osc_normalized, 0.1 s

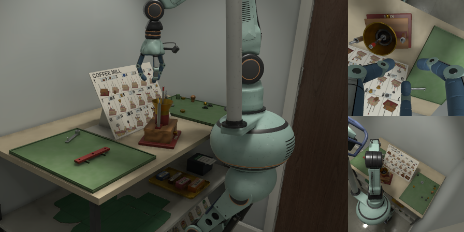R 260 231 281, -2 -1 -100, 13 99 -1, 42, tips 0 -29 147, 25 14 146, -25 14 147. Base. Camera -533 1267 563, 52 -79 -32, -82 -56 6

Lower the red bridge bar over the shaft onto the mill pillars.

[0.004, 0.093, -0.016, -0.002, 0.004, -0.111, 0.40, 0.000, 0.000, 0.000, 0.000, 0.000, 0.000, 0.000, 0.000, 0.000, 0.000, 0.000, 0.000]
